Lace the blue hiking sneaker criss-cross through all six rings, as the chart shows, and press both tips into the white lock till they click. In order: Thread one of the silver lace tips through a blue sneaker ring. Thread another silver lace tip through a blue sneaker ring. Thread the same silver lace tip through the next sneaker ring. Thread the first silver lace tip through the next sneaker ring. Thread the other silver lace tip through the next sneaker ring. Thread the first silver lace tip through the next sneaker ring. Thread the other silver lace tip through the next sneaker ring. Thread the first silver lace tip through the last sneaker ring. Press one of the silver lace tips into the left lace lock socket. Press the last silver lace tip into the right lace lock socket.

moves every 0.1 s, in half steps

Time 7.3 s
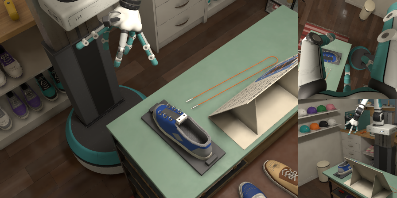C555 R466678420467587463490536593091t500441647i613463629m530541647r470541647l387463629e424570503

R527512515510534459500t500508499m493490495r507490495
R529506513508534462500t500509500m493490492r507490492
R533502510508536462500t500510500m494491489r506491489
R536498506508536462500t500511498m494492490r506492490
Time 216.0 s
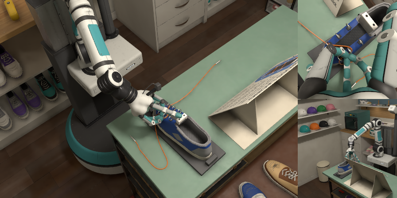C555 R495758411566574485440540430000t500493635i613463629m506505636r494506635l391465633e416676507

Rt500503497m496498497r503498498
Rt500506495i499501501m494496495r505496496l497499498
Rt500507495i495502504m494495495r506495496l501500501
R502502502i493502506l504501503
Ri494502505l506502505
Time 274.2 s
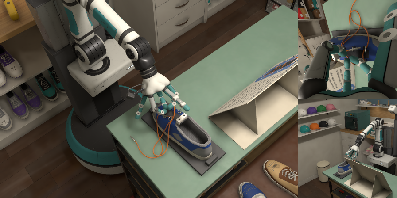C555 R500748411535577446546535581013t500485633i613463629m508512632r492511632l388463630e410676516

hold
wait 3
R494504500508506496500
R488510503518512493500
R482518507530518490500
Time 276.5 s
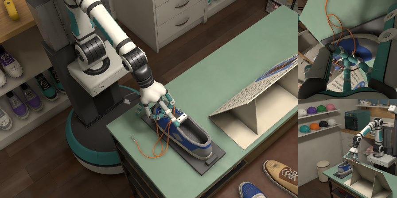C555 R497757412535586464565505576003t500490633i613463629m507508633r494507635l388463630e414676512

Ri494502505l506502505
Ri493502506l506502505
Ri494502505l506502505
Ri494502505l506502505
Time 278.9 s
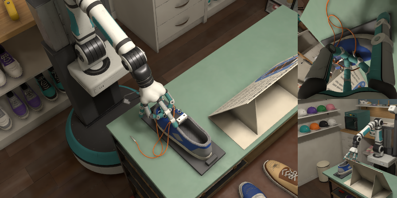C555 R497757412535587464565505575003t500492634i601467639m507508633r494508634l407469643e414676512

R496498500510506503500
R496498500516508507500
R496498502520510509500
R496498502525512511500
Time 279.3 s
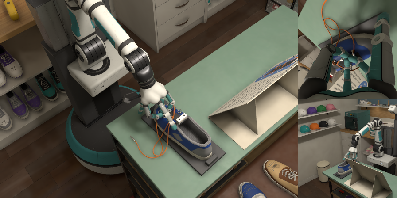C555 R496757413528592473570500572003t500492634i601467640m507508633r494508634l407470643e417676508

R494496502527512513500
R494496504527508515500
R494496504525504515500
R492496504523502515500
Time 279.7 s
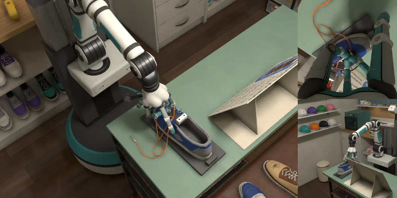C555 R495756414517598490575494566003t500492634i601468640m507508633r494508634l407470643e423677500

R492496504521500513500
R492496504514498509500
R492496504508496506500t500504496m497499498l499500500
R494496504504498502500t500503497i503499498r504495496l497499499
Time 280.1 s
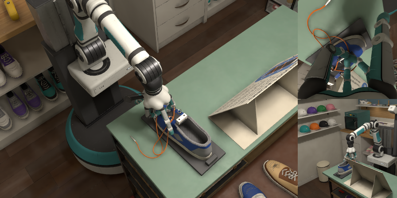C555 R494756415509600502574492566002t500492634i601468640m506505632r493508635l407469643e427678495

R496498502
Rt500504497m498499499r505495495
hold
hold
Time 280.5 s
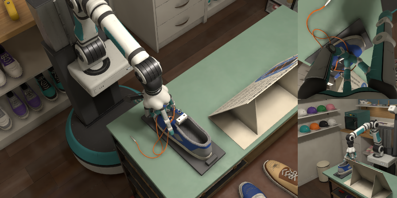C555 R494756415509600502575492566002t500492633i603467638m506505632r493508635l404469642e427678495

R496498502502498500500i499500500r505494495l501501501
R494498504502498502500t500503498i499500500m498500499r504495495l501500500
R488500507504498504500l499500499
R484498509506496506500t500504497i497501502m498499499r504495496l499500499
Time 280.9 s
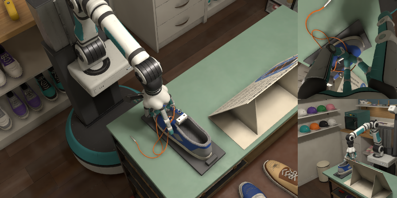C555 R493756416508600504574492567001t500493633i602467638m506505632r494508634l405469642e427678494

R482498509506494506500i495502503
R482500507504492504500i494502504l501500501
R482500507500492504500r504496496
R482500507498494502500i496501502l502501501
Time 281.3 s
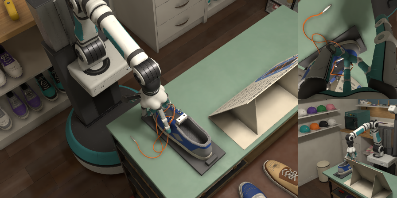C555 R489756418504600508571492570000t500493633i597469641m506505631r494507634l404469642e427678494

R482500507498494500500
R484500507496494500500
R486500507
R490500505498498500500
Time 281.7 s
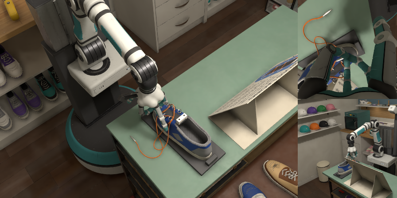C555 R486756419503600505568494573000t500493633i594469643m506505631r494507634l406470643e425677497

hold
hold
hold
Ri501500499l499499500
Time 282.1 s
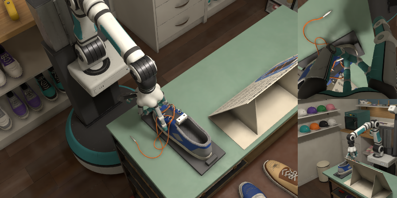C555 R486757419503600505567494574000t500493633i594469643m506505631r494507634l406470643e425677497

Rt500502498i503499498m498500500r503497497l497499498
R492500500498498498500i505498497l496498497
R486502499496494496500i505498497l496498497
R476504499494490494500i504499498l496499498
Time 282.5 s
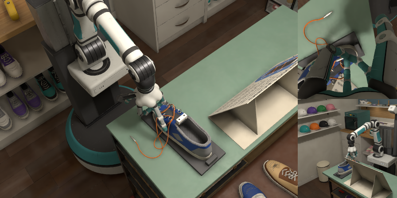C555 R484757419504600503566495575000t500493633i598468640m506505632r494507634l402468640e424677499

R464510500489488491500i503499498l497499498
R458512496487486489500
R454514496487484491500
R456522492490484497500
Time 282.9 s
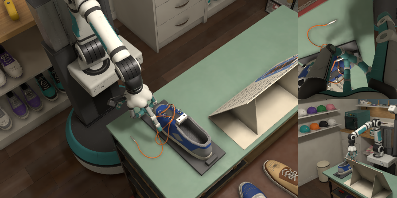C555 R476760418511599496557497582000t500493633i601467638m506505632r494507634l400467638e418676506

R459528490496486502500i501500500l499500500
R463534486500488506500
R463540484501488510500
R467540484503490510500i499500501l501500501
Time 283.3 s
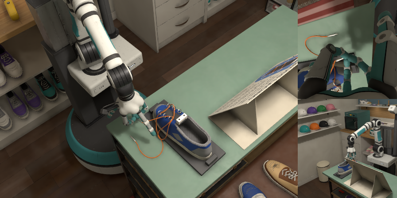C555 R468768415508600496548500588000t500493633i602467638m506505632r494507634l398467638e418676505

R475540485505494510500
R489538487505498510500
R503532490504504508500
R510522493504506504500i501500499l500500499
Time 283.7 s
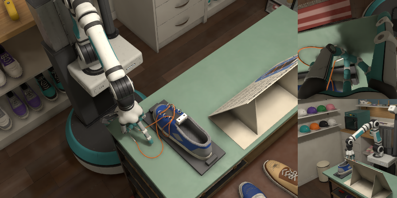C555 R465776412501600500547500588000t500493633i601467639m506505632r494507634l399467639e421677497

R508514498
R504506500i500500499l500500499
Ri499500500
Ri498501501l500500501
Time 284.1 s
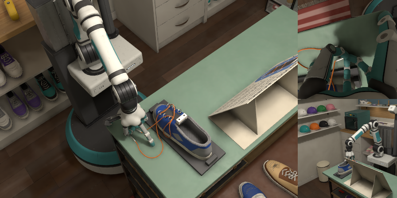C555 R467778412501600501548499588000t500493633i601467638m506505632r494507634l400467638e423677495

Rl501500501
hold
hold
R492498502500498500500
R480496505500496500500i498500501
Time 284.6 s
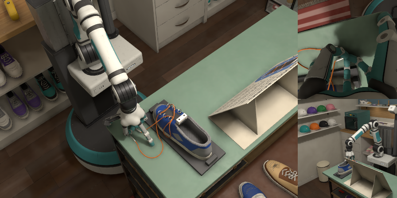C555 R466778412500600501547499588000t500493633i601468638m506505632r494507634l400467639e422677496

R464492510500494500500
R453488512500490500500i499500501
R452488510500490500500
R462490508500492500500
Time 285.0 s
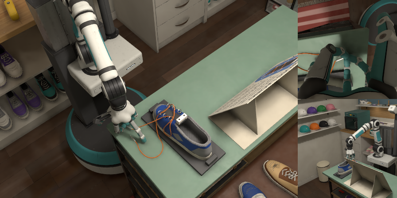C555 R456776414501600500541499591000t500493633i600467639m506505632r494507634l400467639e419676501

R484496501
R506502494
R525504485
R537506480i501500500
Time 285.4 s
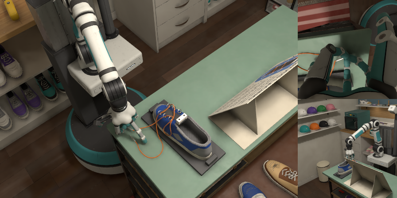C555 R458776413500600501540499592000t500493633i599467639m506505632r494507634l400467639e420677499

R541508480i501500499l499500500
R535508482i501500499
R523506487i501500499
R510504491
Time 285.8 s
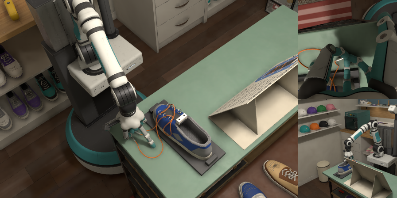C555 R466778409500600501540499592000t500493633i600467639m506505632r494507634l399467639e423678493

R502502498
hold
hold
Rt500501499m499500500r502498499
Rt500500501m500499500r500499500
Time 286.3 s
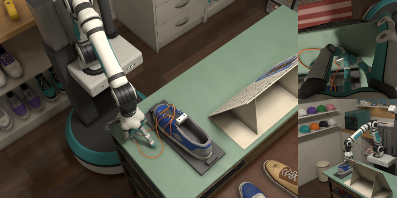C555 R466779408501600500540500592000t500493633i601467638m506505632r494507634l398467638e423678493

Rt500499500m500501500r500501500
Rm500501500
Rt500499499m501502500r500502499
Rt500498499m501502500r499501499
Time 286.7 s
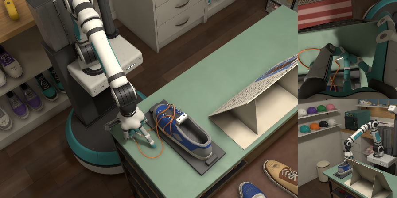C555 R466779409501600500540500592003t500492633i601467638m507506632r493508634l398467638e423678493

Rt500495500m503505500r497504499l499500500
Rt500492500i506498496m504507500r496506499l495499497
Ri509497494m502506500r497505499l494498496
Ri509497493m501504501r499503500l494498495
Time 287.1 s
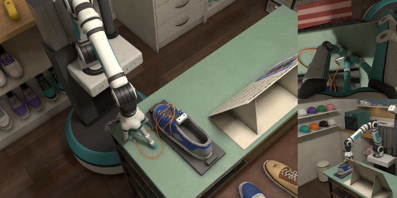C555 R466779409501600500540499592016t500485633i607465635m510512632r490513633l394466636e424678493

Ri505498495r500501500l495498496
Ri503499497l494498495
R500492500i504499496
R502484500i504499496
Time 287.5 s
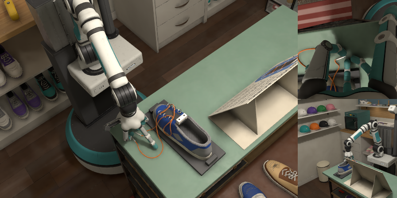C555 R466778408500600501540499592018t500483633i609464632m510513632r490514633l389464631e424678493

R516476495498506498500
R537470486496514496500i504499496
R545474484496518494500
R541486484496516494500i504499496
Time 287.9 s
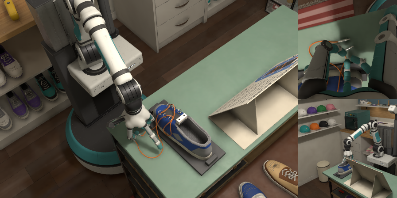C555 R472773406502600498546500589018t500483633i610465632m510513632r490514633l387463629e425678492

R527492489498510496500
R510496495
hold
hold
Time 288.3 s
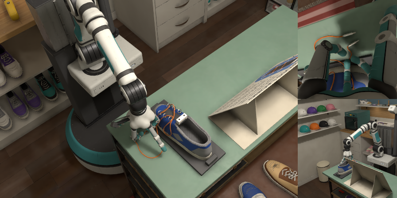C555 R477772404504600497552500585018t500483633i610465632m510513632r490514633l387463629e426679491

hold
R490504503500502502500
R480510503502504504500
R472516503504504504500
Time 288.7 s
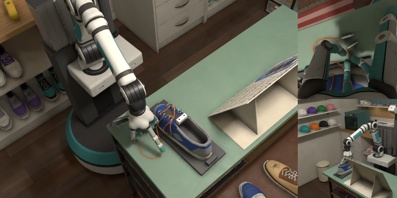C555 R475773405503600498553501585018t500483633i610465632m510513632r490514633l387463629e426679490

R470522506506504504500
R478522505
R490520503
R496514500
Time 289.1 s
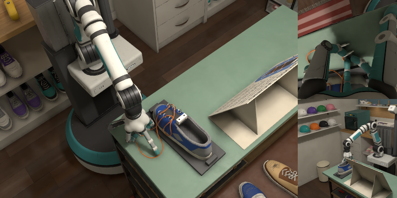C555 R471778405501600501555499584018t500483633i610465632m510513632r490514633l387463629e426679489

R498508500
R498504500500502500500
hold
Rt500498501
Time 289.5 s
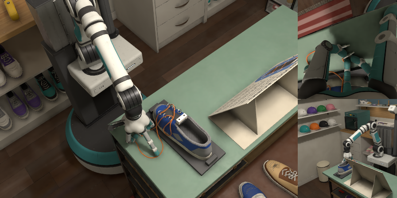C555 R471779405501600500555500583017t500485631i610465632m510513632r490514633l387463629e426679489

hold
Rt500502501i503499497m498498500r502497500
Rt500503501m497496500r503496500
R498502502t500503502m497496500r503496500
Rt500503502m497496500r504496500
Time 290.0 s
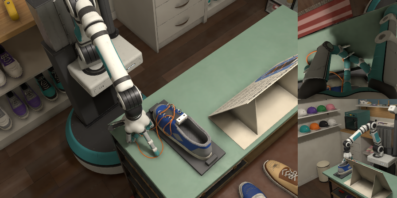C555 R471779405501600500555500583010t500488631i610465632m508510633r492511633l387463629e426679489

Rt500504501m497496500r503496500
R498502502t500504501m497496500r504496500
Rt500501500m496495500
Rt500501499i502499498m498499498r502498498l501500501
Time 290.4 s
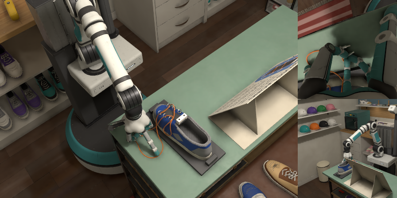C555 R471779405501600500555499583004t500490633i610465632m507508634r494508635l387463629e426679489

Rt500503497i499500501m497498496r503497496l504501504
Ri496501503l506502505
Ri495502504l507502506
Ri495502504l506502505
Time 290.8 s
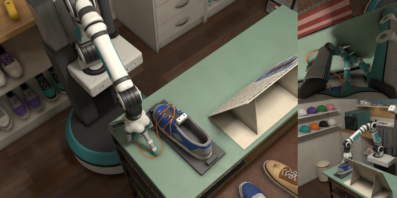C555 R471779405501600500555499583004t500491632i608465634m507508633r493508634l393465634e426679489

Ri494502505l506502505
hold
hold
hold
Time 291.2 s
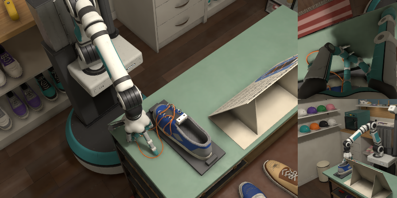C555 R471779405501600500555500583004t500491632i607466635m507508633r493508634l394466636e426679489

hold
R498502502l503501503
R496496500
R494490498
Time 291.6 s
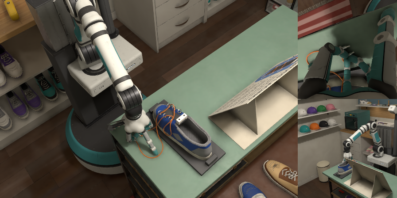C555 R471779405500600500555500583004t500491632i605466636m507508633r493508634l396466637e426679489

R492480494
R490472493
R490474495
R492482496
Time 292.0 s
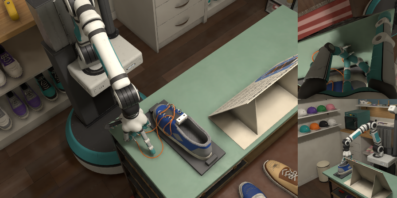C555 R469775404501600500556499583004t500491632i602467638m507508633r493508634l399467639e425679490

R496490498
hold
hold
R492492492496496500500
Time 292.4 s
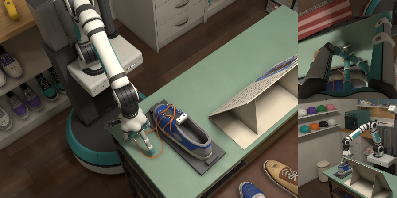C555 R469773403501600501555499583004t500491632i602467639m507508633r493508634l399467639e425679490

R481484483492494498500
R469474474486490495500
R458464464480486493500t500502499m497497496
R452460458476486495500
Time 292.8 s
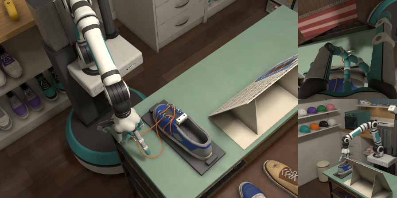C555 R463768397504599490549506587004t500491632i602467639m507508633r494508633l399467639e422678494

R450460455476486495500
R447464451480488497500
R445468447482492501500
R443474443484496503500
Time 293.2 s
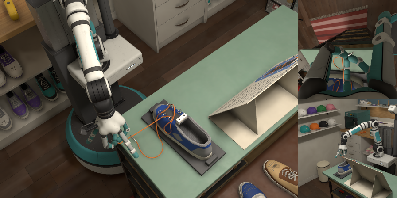C555 R453761387508597477542518589004t500490632i602467639m507508633r494508633l399467639e419677496

R441476441486498503500
R441478441488500505500
R443480443490500505500
R443480443490500505500m497498498
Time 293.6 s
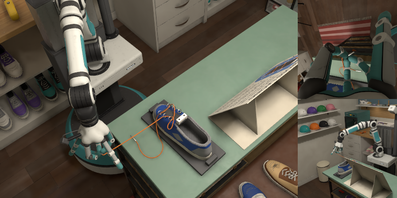C555 R438755372505594467540528587004t500490632i602467639m507508633r494508633l399467639e418678491

R441480441488500505500
R439478441488500505500
R439478441488500505500
R439478441488500505500
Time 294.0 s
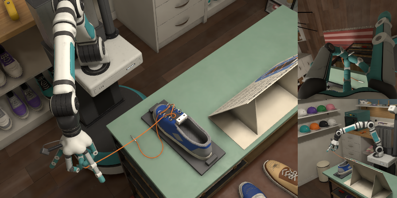C555 R427751360503592461538535585004t500491632i602467639m507508633r494508633l399467639e416680484

R439478441488502505500
R441478441488502505500
R445480445490500505500
R458484460492500502500
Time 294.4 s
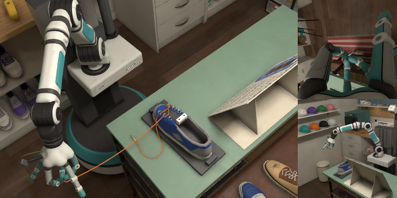C555 R412746345500588453537544582004t500491632i602467639m507508633r494508633l399467639e414683476

R473490475494500502500
R487494491
R496496498
R500498502498500500500
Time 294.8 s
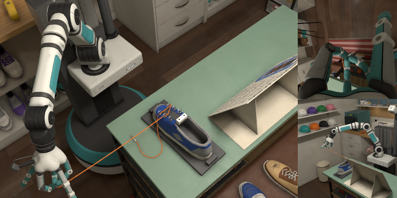C555 R408745341499587451537546581004t500491632i602467639m507508633r494508633l399467639e413684474

hold
hold
hold
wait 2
R500496504
